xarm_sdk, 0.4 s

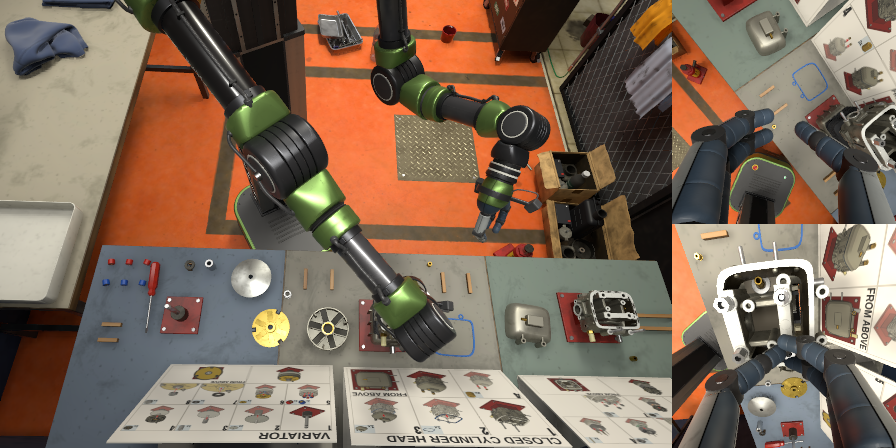R 678 -28 250, 0 1 -100, 85 -52 0, 0, tips 0 -6 144, 12 2 145, -12 7 146. L 626 230 313, 37 1 -93, 32 -94 12, 21, tips 0 20 146, 12 -18 146, -12 -18 146. Base. Camera 740 -253 1080, -34 23 -91, 48 88 4
right.set_servo_cartesian([677.8, -27.8, 250.0, -179.9, -0.4, 58.7])
right.set_gripper_position(0)
right.move_thumb(0.0, -6.3, 144.0)
right.move_index(11.5, 2.5, 145.3)
right.move_middle(-11.5, 6.7, 145.8)
left.set_servo_cartesian([626.1, 229.7, 312.6, 172.6, -20.4, 21.3])
left.set_gripper_position(141)
left.move_thumb(0.0, 19.8, 145.6)
left.move_index(11.5, -18.5, 146.3)
left.move_middle(-11.5, -18.0, 146.3)
base.move(0.0, 0.0, 0.0)

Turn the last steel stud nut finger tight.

right.set_servo_cartesian([678.9, -27.6, 250.1, -179.8, -0.2, 47.1])
right.move_thumb(0.0, -0.9, 141.8)
right.move_index(11.5, -0.7, 144.0)
right.move_middle(-11.5, 1.2, 143.9)
left.set_servo_cartesian([626.2, 229.7, 312.6, 172.6, -20.3, 21.3])
left.move_thumb(0.0, 19.2, 144.9)
left.move_middle(-11.5, -18.1, 146.9)
base.move(0.0, -0.1, 0.0)
